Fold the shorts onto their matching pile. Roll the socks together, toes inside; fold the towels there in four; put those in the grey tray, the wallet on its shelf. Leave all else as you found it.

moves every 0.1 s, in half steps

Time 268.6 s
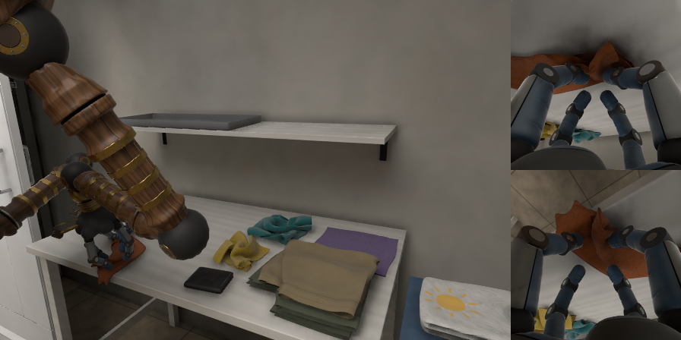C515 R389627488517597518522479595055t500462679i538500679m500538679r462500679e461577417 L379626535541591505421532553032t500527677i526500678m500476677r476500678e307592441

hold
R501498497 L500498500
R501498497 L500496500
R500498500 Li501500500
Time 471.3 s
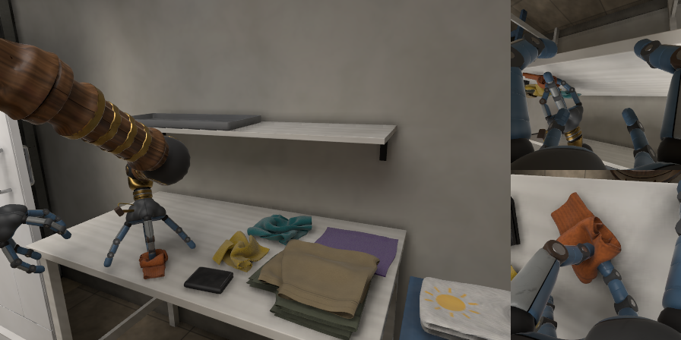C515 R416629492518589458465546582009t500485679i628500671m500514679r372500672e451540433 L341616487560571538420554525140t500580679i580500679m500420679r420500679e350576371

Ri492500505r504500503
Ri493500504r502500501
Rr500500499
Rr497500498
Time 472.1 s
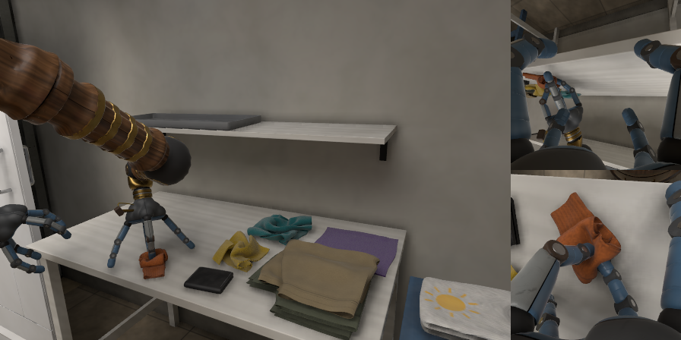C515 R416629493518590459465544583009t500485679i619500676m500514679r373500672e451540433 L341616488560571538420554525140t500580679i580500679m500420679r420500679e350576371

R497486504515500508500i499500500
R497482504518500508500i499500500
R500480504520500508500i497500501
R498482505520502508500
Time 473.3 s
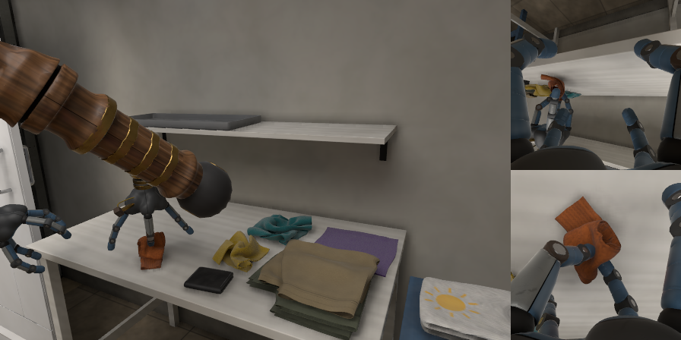C515 R415617498496599511465489593008t500486679i616500677m500514679r373500672e475549406 L341616487560571538420554525140t500580679i580500679m500420679r420500679e350575371

R502492495528502510500
R502494490528502510500
R501496486526502511500
R504498482525502509500
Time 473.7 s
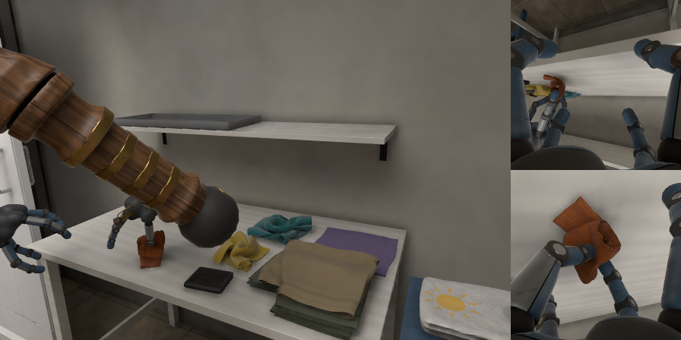C515 R415616496489595531468468589008t500487678i615500677m501514679r373500672e479556390 L341616487560571538420554525140t500580679i580500679m500420679r420500679e350576371

R505498479527504508500
R504498478525504509500
R504500478523502508500
R505502479522502507500e502520427
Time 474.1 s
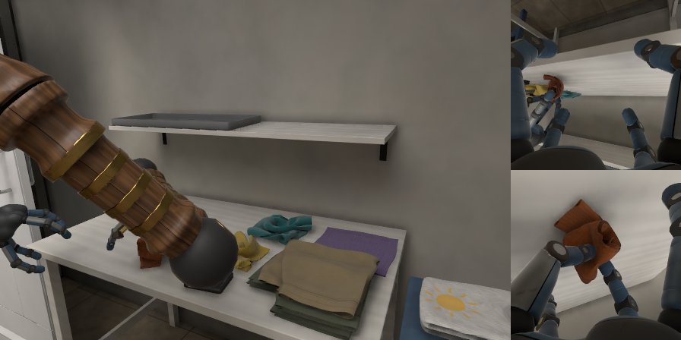C515 R416616492484586548473450582008t500487678i615500677m501514679r373500672e479564371 L341616487560571538420554525140t500580679i580500679m500420679r420500679e350576371

R505504479520502508500
R506506477517504507500
R506508477517504507500
R506508477516502505500
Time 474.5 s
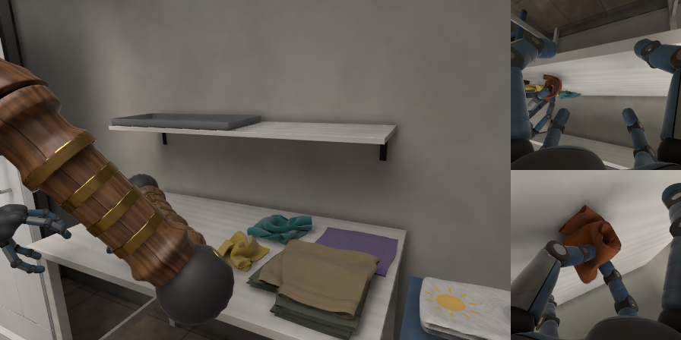C515 R418617488481578560477437575008t500487678i615500677m501515679r373500672e478567355 L341616487560571538420554525140t500580679i580500679m500420679r420500679e350576371

R504508478515502503500
R503510480514502504500
R503510480512502505500
R504510482511502503500
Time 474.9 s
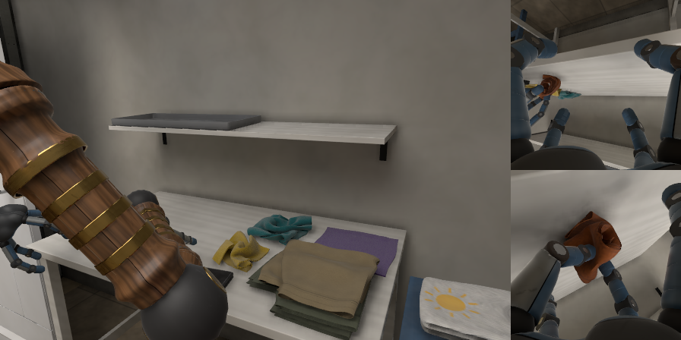C515 R419619484480572567480430569007t500487678i615500677m501515679r373500672e477569343 L341616487560571538420554525140t500580679i580500679m500420679r420500679e350576371

R502510483511502503500
R501510486510500502500
R501510486508500502500
R501512486508502502500
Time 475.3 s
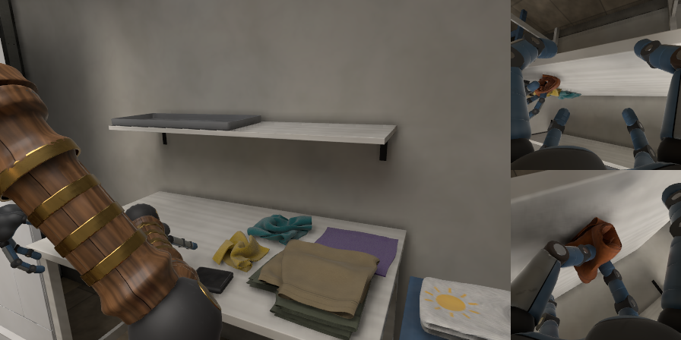C515 R420622481480566573483425563007t500488678i615500677m501515679r373500672e476569336 L341616487560571538420554525140t500580679i580500679m500420679r420500679e350576371

R502510490
R499504494503500501500
hold
R497500499
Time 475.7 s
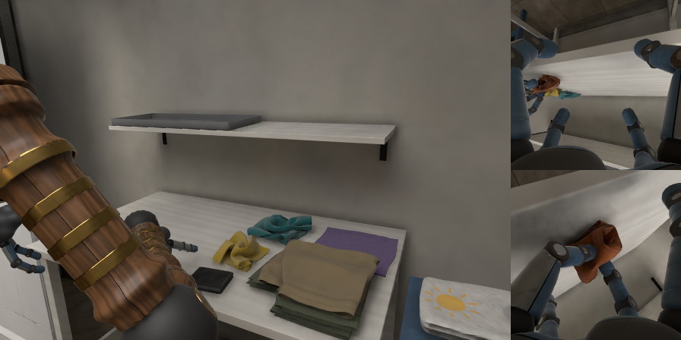C515 R420623480479564574483423562007t500488678i615500677m501515679r373500672e475569332 L341616487560571538420554525140t500580679i580500679m500420679r420500679e350576371

hold
hold
hold
hold
R496498500
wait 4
R497500499501500497500
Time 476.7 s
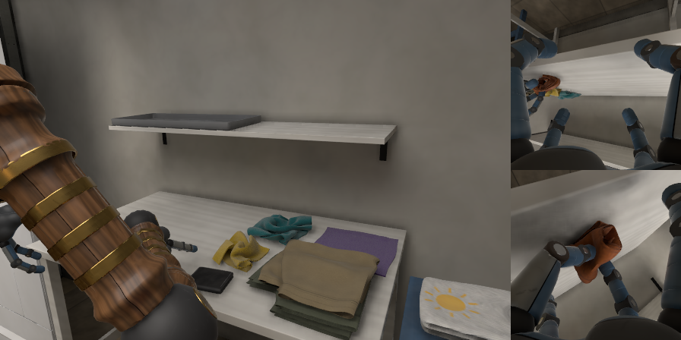C515 R420623480479564574483423562007t500488678i615500677m501515679r373500672e475569333 L341616487560571538420554525140t500580679i580500679m500420679r420500679e350576371

R496502497
R496502497
R498502496
R499504498
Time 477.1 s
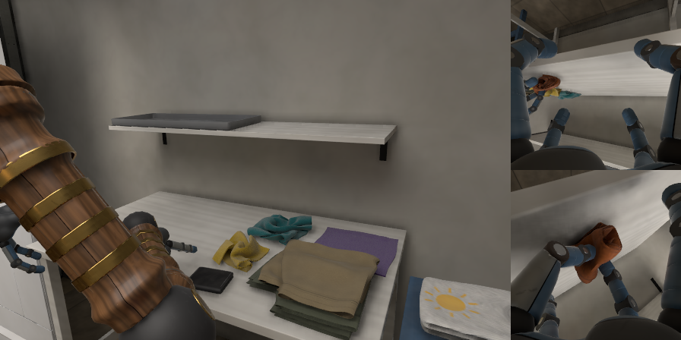C515 R420624480480564574483423562007t500488678i615500677m501515679r373500672e474569332 L341616487560571538420554525140t500580679i580500679m500420679r420500679e350576371

R499502498
hold
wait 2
Rr497500498
R497498499498500501500t500504496i507500497m499489492r495500496
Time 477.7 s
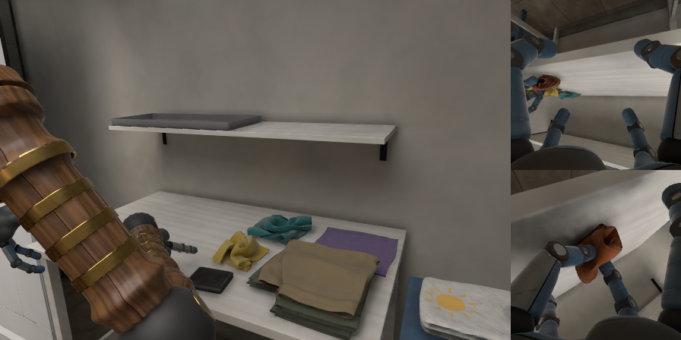C515 R420624480480564574483423562007t500488678i615500677m501515679r373500672e474569332 L341616487560571538420554525140t500580679i580500679m500420679r420500679e350576371

R497496499493500499500t500491499i519500489m499505497r492500494
R498496496485500497500t500480501i523500486m499517499r484500488
R497496495476500493500t500480502i520500486m500520501
R498494496470500491500t500486501i513500490m500517502r488500491
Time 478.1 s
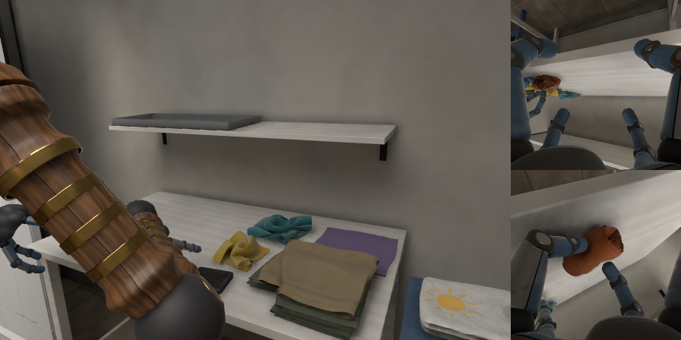C515 R420624479482574564480433572043t500468679i640500663m500531678r359500662e477568338 L341616487560571538420554525140t500580679i580500679m500420679r420500679e350576371

R498494496468500490500t500496500i508500493m500507501
R498496496468500490500i505500496r496500496
R498496496474500494500m500499500
R497496495482500496500e496502539
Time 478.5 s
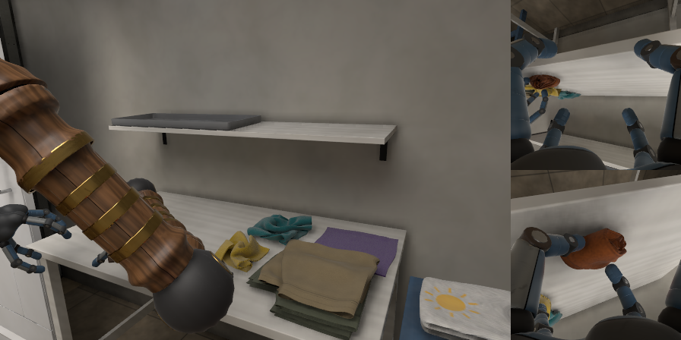C515 R421624477486587547477451584049t500466678i646500657m500534678r355500658e479567351 L341616487560571538420554525140t500580679i580500679m500420679r420500679e350576371

R499496494486500496500
R497498495488500495500
R498498496491500496500
R500498496492502498500
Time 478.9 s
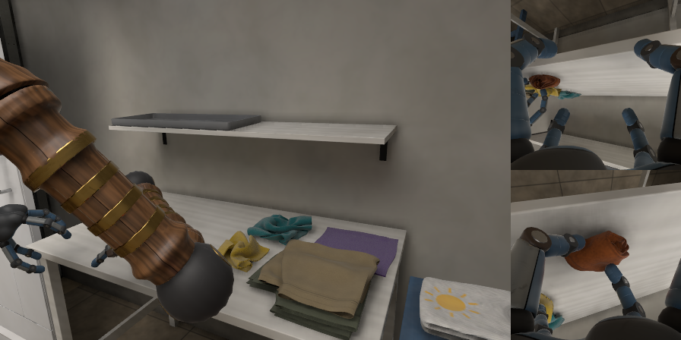C515 R421623476489591540476458588048t500466678i646500657m500534678r354500658e478568357 L341616487560571538420554525140t500580679i580500679m500420679r420500679e350576371

R500498496492502498500
R498498496494500497500
hold
R499498498500500500500
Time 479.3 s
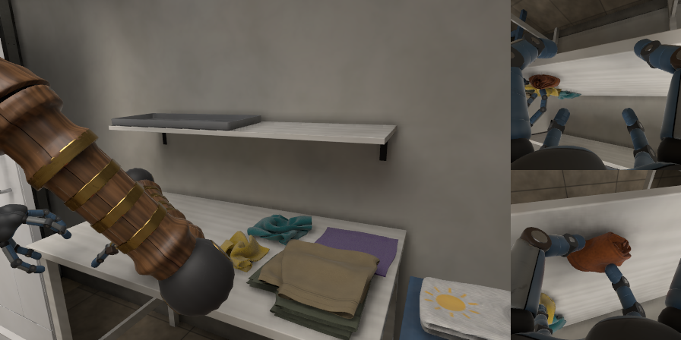C515 R421623475490592537476462589048t500466678i646500657m500534678r354500658e478567359 L341616487560571538420554525140t500580679i580500679m500420679r420500679e350576371

R499498498
R497498499503500501500
hold
hold
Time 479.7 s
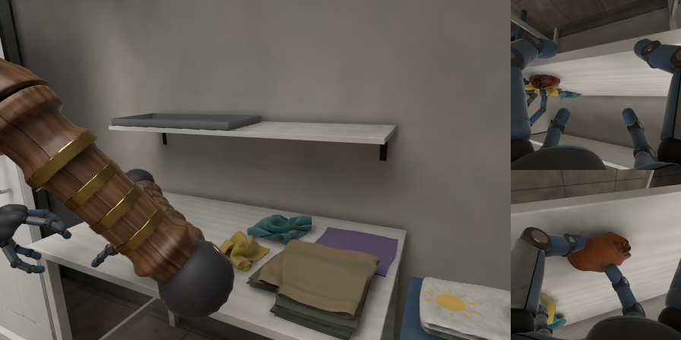C515 R421623475490592538476461589048t500466678i646500657m500534678r354500658e478567358 L341616487560571538420554525140t500580679i580500679m500420679r420500679e350576371

hold
R497486499
R497474499
R499460498502500499500
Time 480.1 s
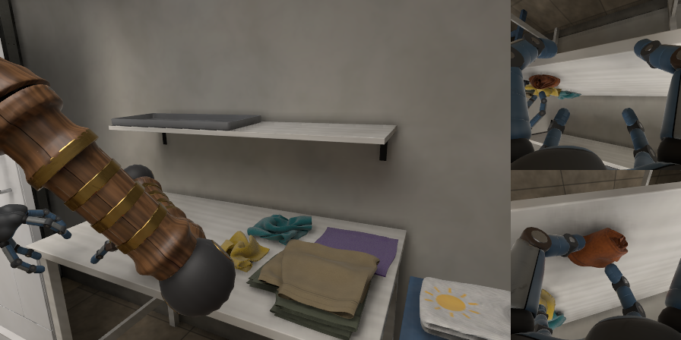C515 R421620475490592538476461589048t500466678i646500657m500534678r354500658e479567359 L341616487560571538420554525140t500580679i580500679m500420679r420500679e350576371

R500452496
R502450487502498495500
R507454478502498492500
R509460470503500494500
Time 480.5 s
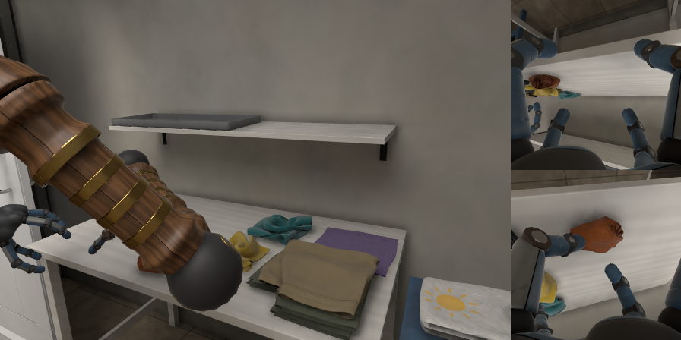C515 R422609472493591540474460588048t500466678i646500657m500534678r354500658e482564359 L341616487560571538420554525140t500580679i580500679m500420679r420500679e350576371

R512464464503500494500
R517468459502500495500
R517474459502498495500
R521480459502498492500
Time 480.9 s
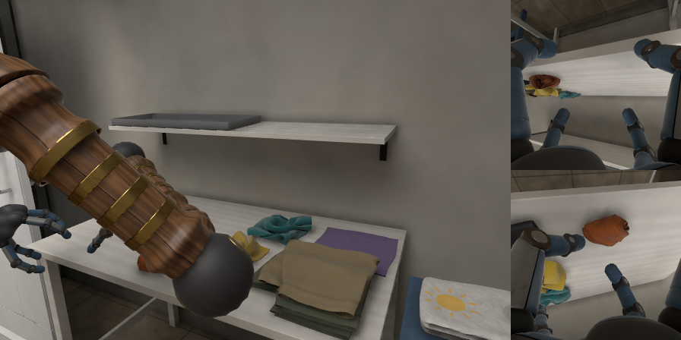C515 R427603463497591542471459586048t500466678i646500657m500534678r354500658e486561351 L341616487560571538420554525140t500580679i580500679m500420679r420500679e350576371

R526484459500498491500
R529488460500498491500
R529490462500496491500
R531492461497496490500
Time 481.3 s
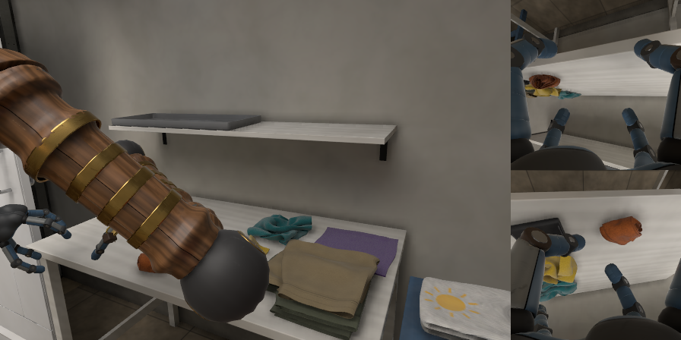C515 R433600456501590543467460585048t500466678i646500657m500534678r354500658e491556342 L341616487560571538420554525140t500580679i580500679m500420679r420500679e350576371

R534494462497498490500
R535494463498498492500
R534494466498496492500
R530496468499498494500
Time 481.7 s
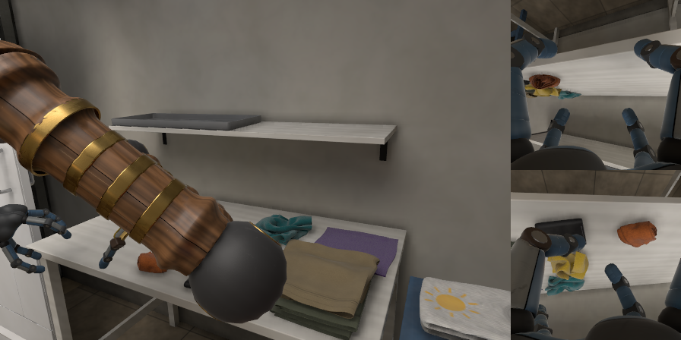C515 R442599447507591542462463585048t500466678i646500657m500534678r354500658e495550334 L341616487560571538420554525140t500580679i580500679m500420679r420500679e350576371

R529498473499498494500
R521498480
R513498486498500496500
R505498493499500498500
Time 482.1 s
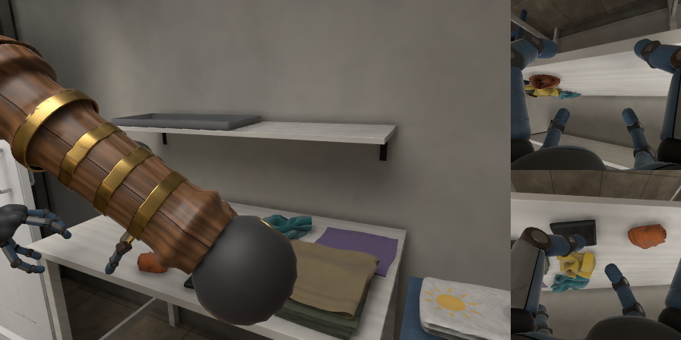C515 R447599443509591542461465585048t500466678i646500657m500534678r354500658e497546328 L341616487560571538420554525140t500580679i580500679m500420679r420500679e350576371

hold
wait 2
Rt500497502i498500502m500504502r501500502
Rt500478507i490500508m500522506r510500508
Rt500452507i477500516m500549506r523500516
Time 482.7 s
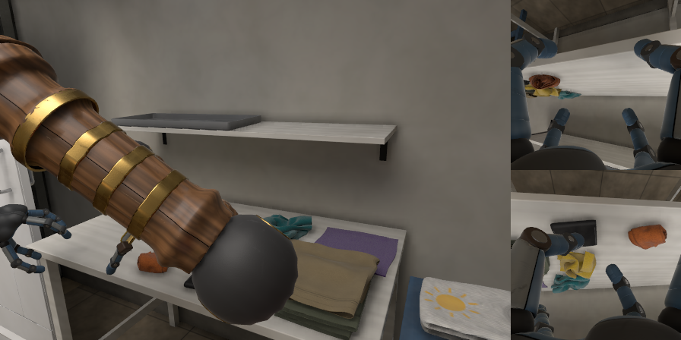C515 R447599443509591541460465585061t500459682i643500660m500540681r356500659e498545328 L341616487560571538420554525140t500580679i580500679m500420679r420500679e350576371

Rt500437500i469500518m500564500r531500518
Rt500451494i474500514m500554494r523500511
Rt500470493r513500504
Rt500487496
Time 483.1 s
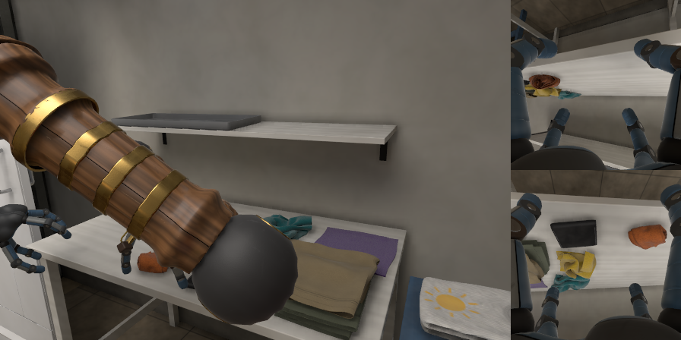C515 R447599443509591541460465585192t500394680i612500678m500605680r389500679e498545328 L341616487560571538420554525140t500580679i580500679m500420679r420500679e350576371

Rr501500500
hold
Rt500501500i499500500
B506499500
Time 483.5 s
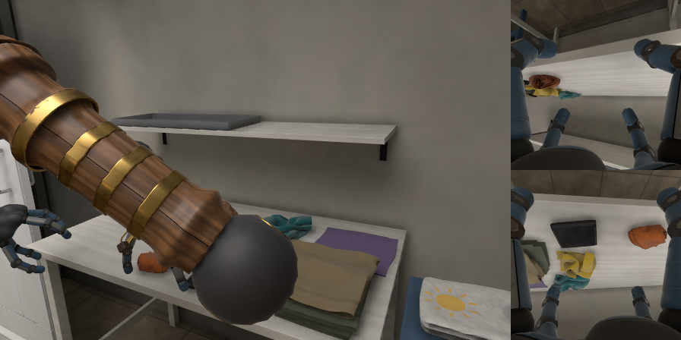C515 R447599443509591541460465585195t500389679i610500679m500609679r390500679e498545328 L341616487560571538420554525140t500580679i580500679m500420679r420500679e350576371

B518496500
B531493500
R504504507 B540490500
B545489501
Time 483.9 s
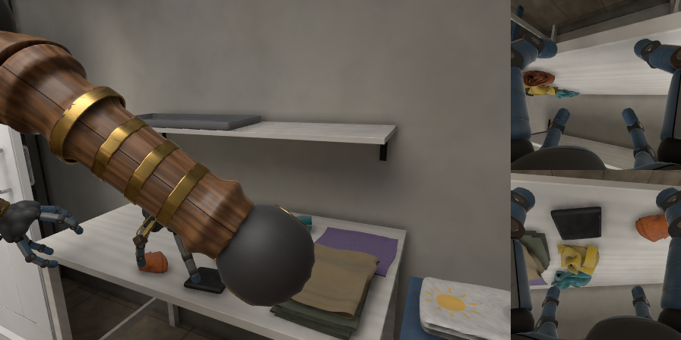C515 R455599452509590542460465585195t500390679i609500679m500609679r390500679e506545337 L348616496560571538420554525140t500580679i580500679m500420679r420500679e358576380

B546489501
B543491500
B534492500
B523495500
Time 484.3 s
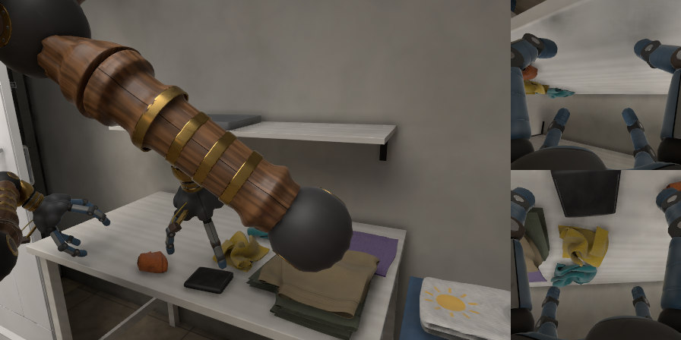C515 R467600466509591541460465585195t500390679i609500679m500609679r390500679e518545352 L361616510559571538420554525140t500580679i580500679m500420679r420500679e370576395

hold
hold
hold
hold
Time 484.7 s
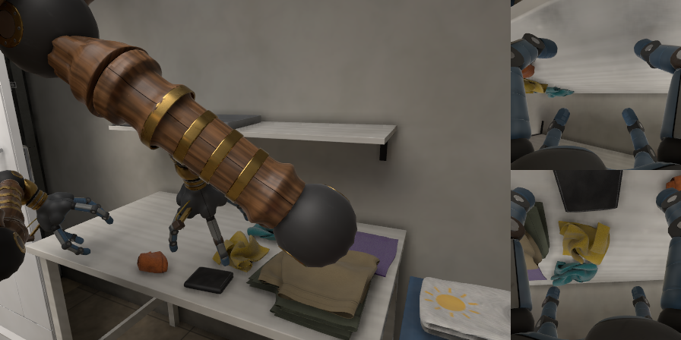C515 R468599468509590542460465585195t500390679i609500679m500609679r390500679e520545353 L362615512560571538420554525140t500580679i580500679m500420679r420500679e372576397

hold
hold
hold
hold
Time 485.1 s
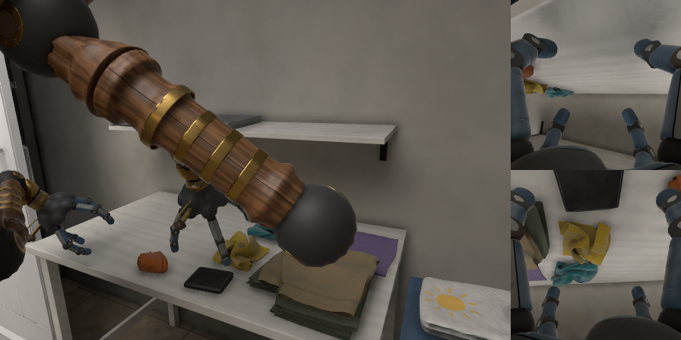C515 R469599469509591541460465585195t500390679i609500679m500609679r390500679e520545354 L363616513560571538420554525140t500580679i580500679m500420679r420500679e372576397

hold
hold
hold
Re517478511
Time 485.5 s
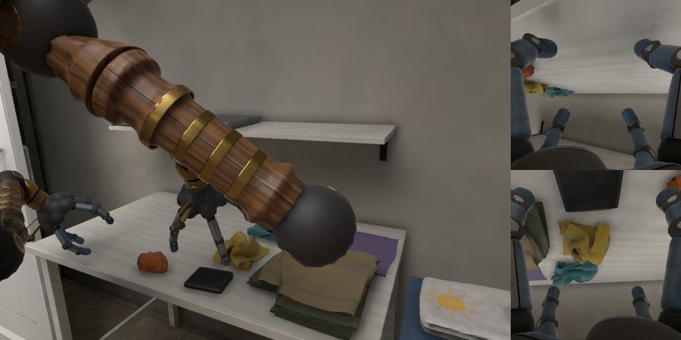C515 R469599468509591541460465585195t500390679i609500679m500609679r390500679e520545354 L363616513560571538420554525140t500580679i580500679m500420679r420500679e372576397

Re536456521
Re541446526
Re540442529
Re537440530
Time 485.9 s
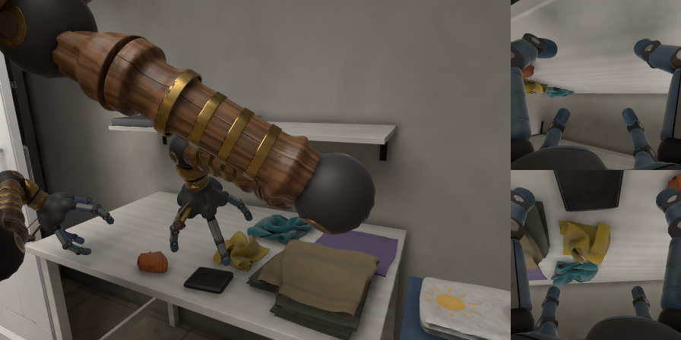C515 R469599469509591542460465585195t500390679i609500679m500609679r390500679e528535359 L363616513560571538420554525140t500580679i580500679m500420679r420500679e372576397

Re535440531
Re531440533
Re530440536
Re527440538
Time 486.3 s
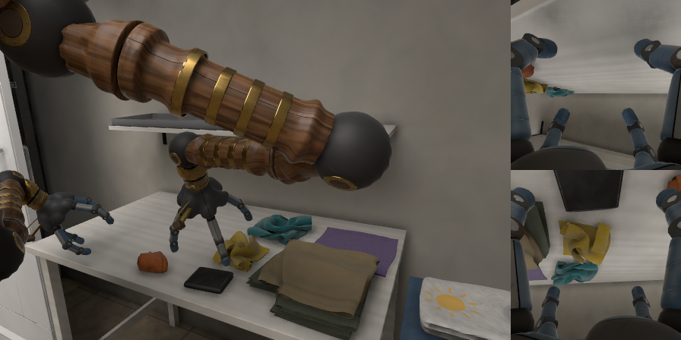C515 R469599469509591542460465585195t500390679i609500679m500609679r390500679e535522367 L363616513560571538420554525140t500580679i580500679m500420679r420500679e372576397

Re524440537
Re521438539
Re517440541
Re515440542
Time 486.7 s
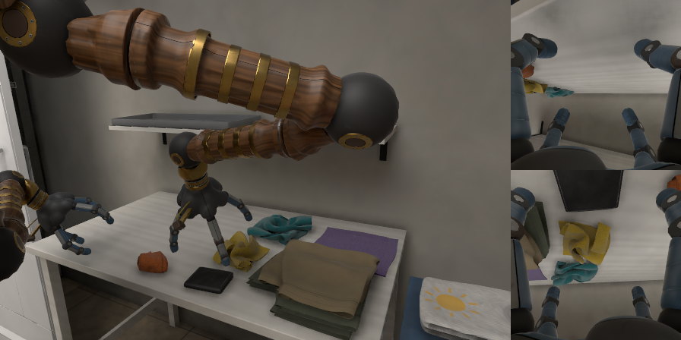C515 R469599469509590542460465585195t500390679i609500679m500609679r390500679e539509375 L363616513560571538420554525140t500580679i580500679m500420679r420500679e372576397

Re512440544
Re510438544
Re507440544
Re502444546
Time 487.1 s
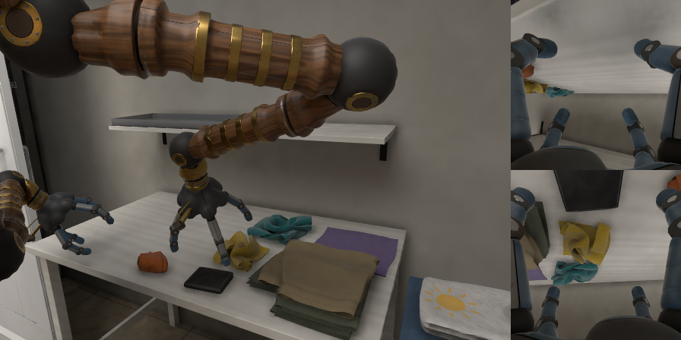C515 R469599469509590542460465585195t500390679i609500679m500609679r390500679e541496385 L363616513560571538420554525140t500580679i580500679m500420679r420500679e372576397

Re501444545
R500496496500498500500t500505500i495500500m500495500r505500500e502450529 L502496499t500494500i495500500m500504500r505500500
R508492489502494499500t500511500i490500500m500489500r511500500e502458504 L512490498499500503500t500489500i489500500m500510500r510500500
R517490480503488496500t500511500i489500500m500488500r512500500e506464477 L527482495500500504500t500488500i488500500m500511500r512500500
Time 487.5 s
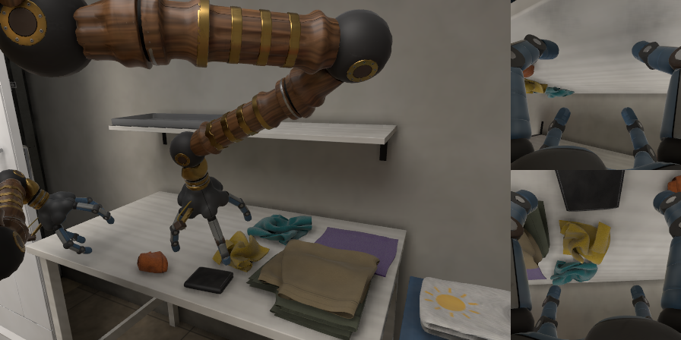C515 R469599468509590542460465584193t500393679i606500679m500606679r394500679e542486391 L363615513559571538420554525135t500576679i577500679m500422679r422500679e372575396

R526486473504482495500t500509500i490500500m500489500r511500500 L542474494500500504500t500489500i488500500m500511500r512500500
R531482468506478494500t500506500i490500500m500489500r511500500 L548470493499498507500t500489500i488500500m500512500r512500500e516480475
R531482468506478494500t500505500i490500500m500489500r511500500 L550470492499498507500t500488500i488500500m500512500r512500500e518476475
R530484471506478494500t500506500i490500500m500489500r511500500 L551472493498500505500t500488500i488500500m500512500r512500500e515480476
